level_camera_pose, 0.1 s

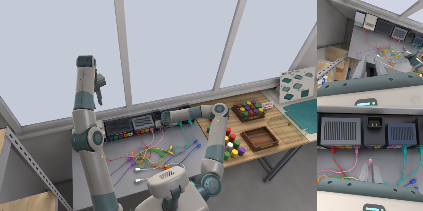R 71 1242 973, -6 94 33, 99 1 15, 12. L -305 776 773, 0 100 0, 73 0 68, 30. Base. Camera 1348, 2 71 71, 100 -3 0
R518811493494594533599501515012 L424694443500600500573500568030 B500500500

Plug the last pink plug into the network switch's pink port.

R533813500494596526597500523000
